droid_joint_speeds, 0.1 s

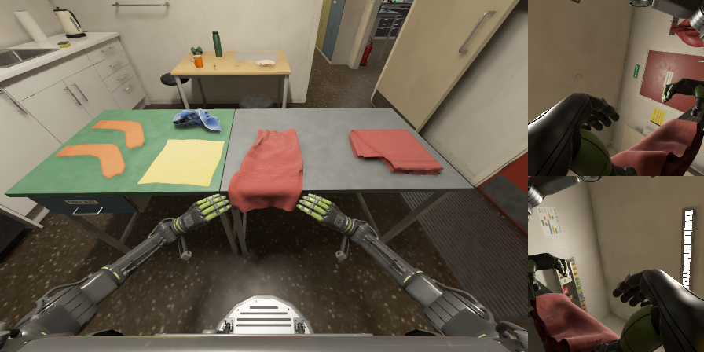R joints 13 36 -36 69 -10 76 19, 434 -140 789, 58 81 -10, -34 35 87, 68, tips 15 5 125, 21 88 126, 4 88 125, -13 89 121, -27 89 109. L joints 16 39 -43 69 -5 76 16, 433 140 790, 58 -81 -10, 35 36 -86, 68, tips 15 -5 124, 21 -88 125, 4 -89 126, -13 -89 122, -28 -90 109. Torso joints 361. Base. Head 0 48. Camera 100 0 1328, 67 0 -74, 0 -100 0

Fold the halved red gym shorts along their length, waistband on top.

[0.29, -0.26, -0.05, -0.65, -0.23, 0.60, -0.39, 0.27, 0.000, 0.000, 0.000, 0.000, 0.000, 0.000, 0.000, 0.000, 0.000, 0.000, 0.000, 0.000, -0.005, 0.014, 0.000, 0.26, -0.26, -0.04, -0.60, -0.26, 0.55, -0.38, 0.28, 0.000, 0.000, 0.000, 0.000, 0.000, 0.000, 0.000, 0.000, 0.000, 0.000, 0.000, 0.000, 0.000, 0.000, 0.000, 0.000, 0.000, 0.000, 0.00, 0.00, 0.00]
